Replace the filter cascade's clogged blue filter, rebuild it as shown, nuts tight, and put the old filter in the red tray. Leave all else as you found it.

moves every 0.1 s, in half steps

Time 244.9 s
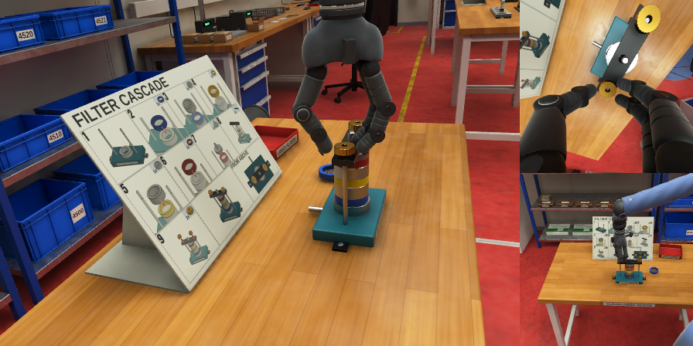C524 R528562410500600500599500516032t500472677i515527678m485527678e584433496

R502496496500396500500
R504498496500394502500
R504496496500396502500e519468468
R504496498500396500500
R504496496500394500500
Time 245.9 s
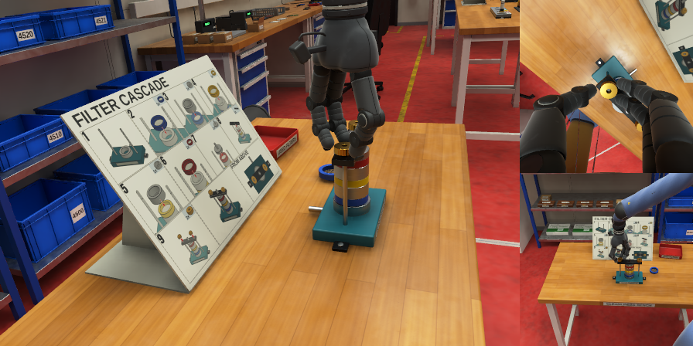C524 R529563409500600500450500587032t500472677i515527678m485527678e597415478

R504498500500406500500e496506500
R504500502500406500500e492510501
R504500500500406500500e494508499
R502498498500432500500
R502496498500472500500e494508497
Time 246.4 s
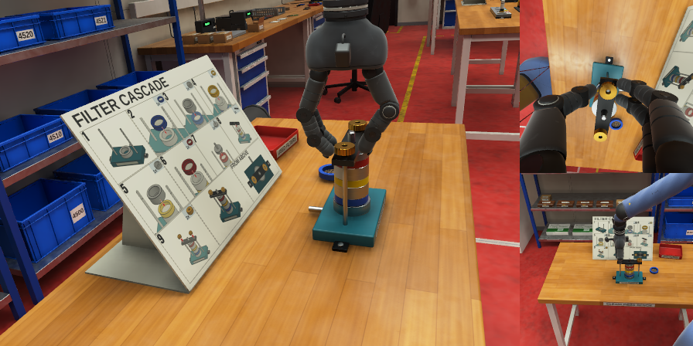C524 R530563409500600500403500523032t500472677i515527678m485527678e597415478

hold
R502498498500500500500
R502498498
Rt500502500i500499500m500499500
R504498498500502500500t500505500i500495500m500491500
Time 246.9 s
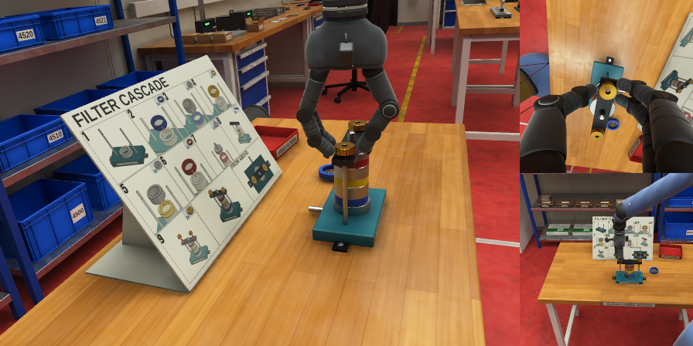C524 R529563409500600500402500521032t500472677i515527678m485527678e597415479

R502498498500504500500t500505500e485516510
R502498498500504500500t500505500i500495500m500501500e482520516
R502498498500506500500t500505500i500495500e482522516
R504498496500534500500t500501500i500495500e473536529
R502498498502574500500t500503499i500498499m500494499
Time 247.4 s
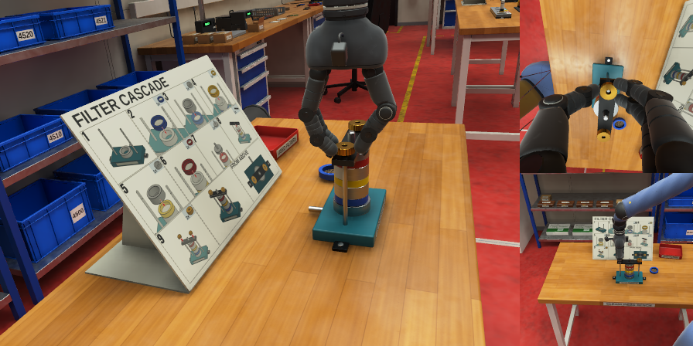C524 R530563409500600500408501540024t500477677i515521679m485526678e593419484

R500500498502600500500t500506497i500496498m500491498
R500498498502606500500t500510496i500494497m500489498
R502498496500604500500m500491498
R502498498500604500500i500494498
R502498498500606500500
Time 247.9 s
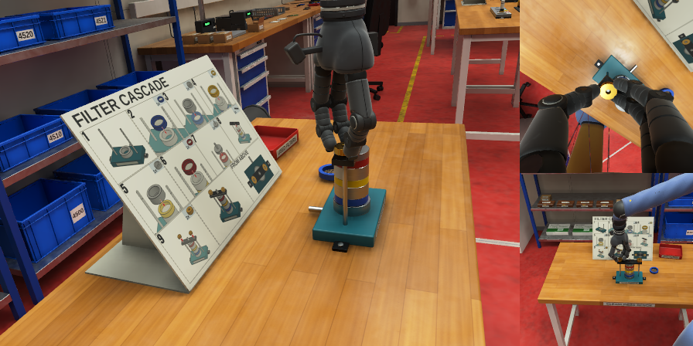C524 R529563409501600499481501598021t500478676i515521678m485524678e586429493

R502498498502606500500
R502498498502604500500e478540514
R502498498500606500500
R504498498500604500500
R504498498502600500500e483538510
